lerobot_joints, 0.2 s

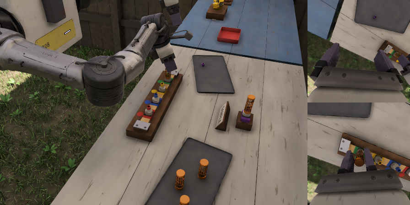R joints 81 3 -86 98 63 -85 -118, 474 136 112, 31 19 -93, 53 -85 0, 29. L joints 69 75 -54 130 -102 100 70, 420 372 206, 29 11 -95, 34 -94 -1, 94. Torso joints 249. Camera 728 -689 628, -28 72 -63, 93 36 0
{"right_j1.pos": 81.2, "right_j2.pos": 3.1, "right_j3.pos": -86.1, "right_j4.pos": 97.6, "right_j5.pos": 63.1, "right_j6.pos": -84.6, "right_j7.pos": -118.4, "right_grip.pos": 31, "left_j1.pos": 68.9, "left_j2.pos": 74.7, "left_j3.pos": -54.0, "left_j4.pos": 130.0, "left_j5.pos": -101.8, "left_j6.pos": 100.2, "left_j7.pos": 70.4, "left_grip.pos": 100, "t1.pos": 249.2}

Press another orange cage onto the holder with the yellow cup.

{"right_j1.pos": 81.1, "right_j2.pos": 3.1, "right_j3.pos": -86.1, "right_j4.pos": 97.5, "right_j5.pos": 63.2, "right_j6.pos": -84.6, "right_j7.pos": -118.5, "right_grip.pos": 39, "left_j1.pos": 68.9, "left_j2.pos": 74.7, "left_j3.pos": -54.0, "left_j4.pos": 130.0, "left_j5.pos": -101.8, "left_j6.pos": 100.2, "left_j7.pos": 70.4, "left_grip.pos": 100, "t1.pos": 249.0}
